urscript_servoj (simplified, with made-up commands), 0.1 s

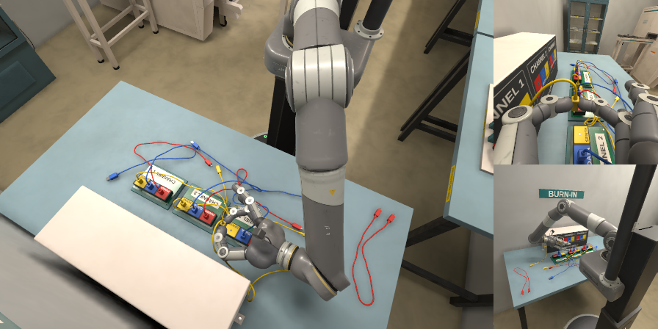R joints -14 72 16 74 155 -125 106, 617 -1 151, -8 -95 -29, -100 8 3, 7, tips 0 -17 157, 30 96 176, 0 13 159, -30 95 176. Torso joints 903. Base. Camera 778 136 839, -44 -20 -87, -43 90 1
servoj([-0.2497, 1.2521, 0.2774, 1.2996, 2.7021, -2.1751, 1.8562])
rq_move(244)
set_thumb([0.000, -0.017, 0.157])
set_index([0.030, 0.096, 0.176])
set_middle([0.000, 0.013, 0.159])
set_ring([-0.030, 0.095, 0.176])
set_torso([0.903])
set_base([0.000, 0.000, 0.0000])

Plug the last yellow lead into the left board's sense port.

servoj([-0.2473, 1.2546, 0.2811, 1.3095, 2.6878, -2.1590, 1.8547])
rq_move(255)
set_thumb([0.000, -0.007, 0.151])
set_middle([0.000, -0.004, 0.150])
